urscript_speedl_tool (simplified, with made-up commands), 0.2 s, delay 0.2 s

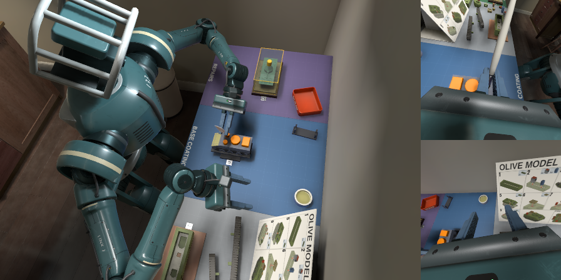R 24 779 270, 77 64 1, 0 1 -100, 60. L -37 892 542, -27 54 -80, -94 2 33, 10. Base. Camera 1849, -8 87 49, 100 9 0

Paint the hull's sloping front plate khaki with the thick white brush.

right: speedl(in_tool([0.000, 0.000, 0.000, 0.00, 0.00, 0.00]), a=5)
right: rq_move(115)
left: speedl(in_tool([0.058, -0.204, 0.073, 0.27, 0.10, -0.15]), a=5)
left: rq_move(255)
set_base([0.000, 0.000, 0.00])
